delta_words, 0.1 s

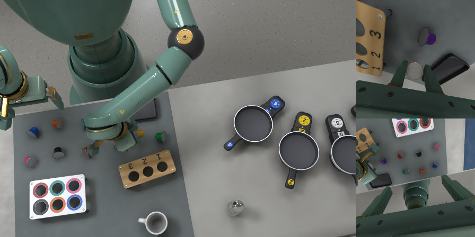R -352 821 326, 0 100 0, -98 0 -17, 110. L -134 1030 322, 27 95 15, -45 -1 89, 36. Camera 1087, 0 94 34, 100 0 0

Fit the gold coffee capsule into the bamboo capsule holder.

R right 0 tipaway 0 L right 8 up 23 near 8 tipnear 4 tipleft 8 close 2
